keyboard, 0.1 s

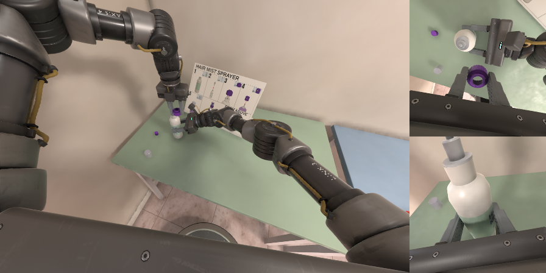R -155 529 507, -93 37 7, 7 0 100, 50. L -119 383 462, 0 100 -1, 98 0 -20, 35. Base. Camera 601, 0 77 64, 100 0 0

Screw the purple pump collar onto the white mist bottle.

R> x9 L> a8 r1 w12 q3 x10
